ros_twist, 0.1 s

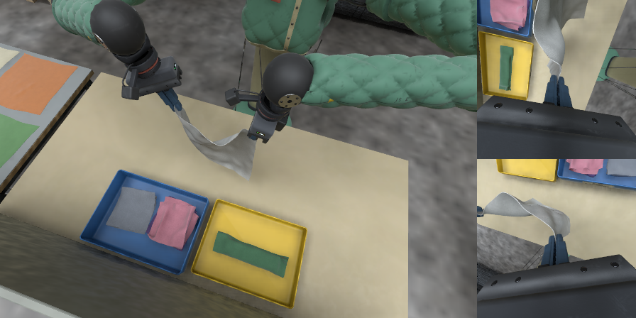R 697 -168 371, 0 30 -95, 40 -87 -28, 2. L 700 51 355, 0 -19 -98, -100 1 0, 2. Base. Camera 988 83 847, -39 -9 -92, -31 95 4

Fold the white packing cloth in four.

right_twist: {linear: {x: 0.009, y: 0.017, z: -0.020}, angular: {x: -0.13, y: -0.12, z: 0.50}}
right_gripper: {position: 0.000}
left_twist: {linear: {x: 0.007, y: 0.026, z: -0.008}, angular: {x: 0.29, y: -0.01, z: 0.00}}
left_gripper: {position: 0.001}
cmd_vel: {linear: {x: 0.000, y: 0.000}, angular: {z: 0.00}}
